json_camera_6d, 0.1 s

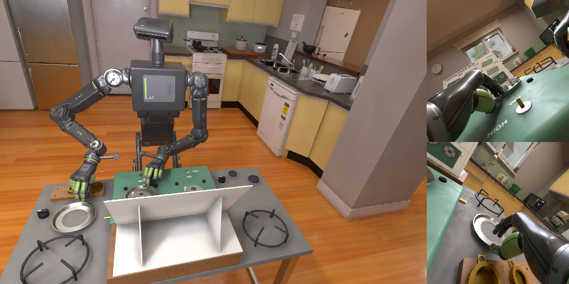R -542 230 998, -12 99 8, -2 8 -100, 22, tips 15 28 124, 24 65 126, 6 66 125, -10 40 66, -21 40 59. L -294 193 1057, -13 91 -39, -5 38 92, 0, tips 15 -43 122, 25 -54 125, 7 -54 125, -10 -43 56, -22 -41 51. Camera 799, 11 -86 -50
{"right": {"position": [-0.542, 0.230, 0.998], "rotation": [0.993, 0.121, -0.013, -0.022, 0.075, -0.997], "gripper": 0.022, "thumb": [0.015, 0.028, 0.124], "index": [0.024, 0.065, 0.126], "middle": [0.006, 0.066, 0.125], "ring": [-0.010, 0.040, 0.066], "little": [-0.021, 0.040, 0.059]}, "left": {"position": [-0.294, 0.193, 1.057], "rotation": [-0.990, -0.144, 0.005, -0.051, 0.384, 0.922], "gripper": 0.000, "thumb": [0.015, -0.043, 0.122], "index": [0.025, -0.054, 0.125], "middle": [0.007, -0.054, 0.125], "ring": [-0.010, -0.043, 0.056], "little": [-0.022, -0.041, 0.051]}}

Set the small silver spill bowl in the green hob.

{"right": {"position": [-0.542, 0.230, 0.998], "rotation": [0.992, 0.122, -0.013, -0.022, 0.075, -0.997], "gripper": 0.022, "thumb": [0.015, 0.028, 0.125], "index": [0.024, 0.065, 0.126], "middle": [0.006, 0.065, 0.125], "ring": [-0.010, 0.041, 0.066], "little": [-0.021, 0.040, 0.060]}, "left": {"position": [-0.294, 0.193, 1.057], "rotation": [-0.989, -0.145, 0.005, -0.051, 0.384, 0.922], "gripper": 0.000, "thumb": [0.015, -0.041, 0.122], "index": [0.025, -0.056, 0.125], "middle": [0.006, -0.056, 0.125], "ring": [-0.010, -0.044, 0.055], "little": [-0.021, -0.041, 0.051]}}
